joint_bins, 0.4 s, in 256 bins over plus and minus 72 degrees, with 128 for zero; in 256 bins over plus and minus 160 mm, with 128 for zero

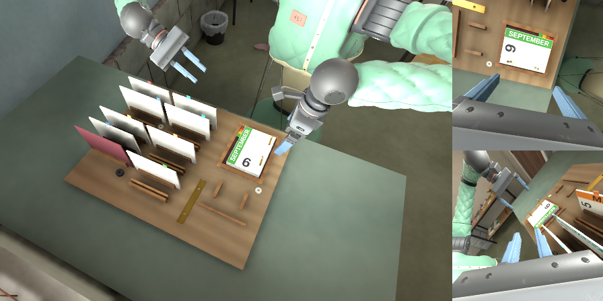R joints 94 60 -84 117 -38 49 -21, 668 -114 1038, -6 90 -43, 86 -17 -47, 29. L joints 120 53 -109 120 -69 73 -16, 660 173 979, 5 -23 -97, -98 -19 0, 110. Torso joints 494. Base. Camera 1087 260 1530, -45 -29 -85, -57 82 2

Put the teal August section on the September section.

130 124 129 121 119 148 110 67 128 128 128 128 128 128 128 255 128 128 128 128
